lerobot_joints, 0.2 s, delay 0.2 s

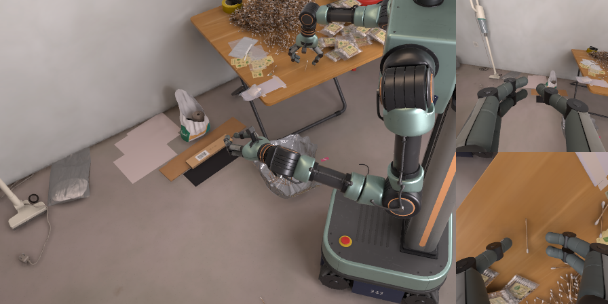R joints 2 38 76 38 -77 -12, 432 -507 571, 7 -2 -100, 99 7 7, 50, tips 0 -40 140, 12 27 131, -12 28 131. L joints -14 8 116 51 -40 44, 528 150 771, 81 -50 -31, -52 -85 -1, 13, tips 0 16 145, 12 -15 146, -12 -14 147. Torso joints 575. Camera 146 1086 1853, 27 -61 -75, -95 -29 -10
{"right_j1.pos": 2.4, "right_j2.pos": 38.4, "right_j3.pos": 76.4, "right_j4.pos": 38.1, "right_j5.pos": -77.2, "right_j6.pos": -12.5, "right_grip.pos": 40, "right_thumb_x.pos": 0.0, "right_thumb_y.pos": -39.9, "right_thumb_z.pos": 139.6, "right_index_x.pos": 11.5, "right_index_y.pos": 27.0, "right_index_z.pos": 130.8, "right_middle_x.pos": -11.5, "right_middle_y.pos": 28.1, "right_middle_z.pos": 131.0, "left_j1.pos": -14.0, "left_j2.pos": 8.1, "left_j3.pos": 115.8, "left_j4.pos": 51.4, "left_j5.pos": -40.3, "left_j6.pos": 44.5, "left_grip.pos": 10, "left_thumb_x.pos": 0.0, "left_thumb_y.pos": 15.5, "left_thumb_z.pos": 145.1, "left_index_x.pos": 11.5, "left_index_y.pos": -14.6, "left_index_z.pos": 146.5, "left_middle_x.pos": -11.5, "left_middle_y.pos": -14.4, "left_middle_z.pos": 146.7, "t1.pos": 575.0}

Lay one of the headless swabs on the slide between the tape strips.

{"right_j1.pos": 6.3, "right_j2.pos": 37.2, "right_j3.pos": 70.4, "right_j4.pos": 37.6, "right_j5.pos": -80.6, "right_j6.pos": -13.8, "right_grip.pos": 20, "right_thumb_x.pos": 0.0, "right_thumb_y.pos": -26.5, "right_thumb_z.pos": 129.6, "right_index_x.pos": 11.5, "right_index_y.pos": 13.7, "right_index_z.pos": 131.1, "right_middle_x.pos": -11.5, "right_middle_y.pos": 16.3, "right_middle_z.pos": 131.1, "left_j1.pos": -14.1, "left_j2.pos": 8.1, "left_j3.pos": 115.9, "left_j4.pos": 51.4, "left_j5.pos": -40.3, "left_j6.pos": 44.5, "left_grip.pos": 10, "left_thumb_x.pos": 0.0, "left_thumb_y.pos": 15.7, "left_thumb_z.pos": 145.1, "left_index_x.pos": 11.5, "left_index_y.pos": -14.7, "left_index_z.pos": 146.4, "left_middle_x.pos": -11.5, "left_middle_y.pos": -14.8, "left_middle_z.pos": 146.0, "t1.pos": 575.1}
